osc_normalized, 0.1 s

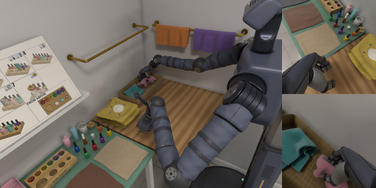R 757 -326 48, 5 4 -100, 100 4 5, 30, tips 15 25 125, 21 68 125, 4 70 125, -12 64 122, -28 66 109. L 495 157 132, 29 -67 -68, -31 -74 60, 32, tips 15 -23 124, 21 -70 125, 4 -70 125, -13 -70 122, -28 -73 109. Base. Camera 95 819 858, 43 -70 -58, -88 -47 -8

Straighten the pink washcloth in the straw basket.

[0.000, 0.003, -0.006, 0.000, 0.000, 0.000, 0.43, 0.000, 0.000, 0.000, 0.000, 0.000, 0.000, 0.000, 0.000, 0.000, 0.000, 0.000, 0.000, 0.000, 0.000, 0.000, 0.000, 0.000, 0.000, 0.000, 0.000, 0.000, 0.33, 0.000, 0.000, 0.000, 0.000, 0.000, 0.000, 0.000, 0.000, 0.000, 0.000, 0.000, 0.000, 0.000, 0.000, 0.000, 0.000, 0.000, 0.000]
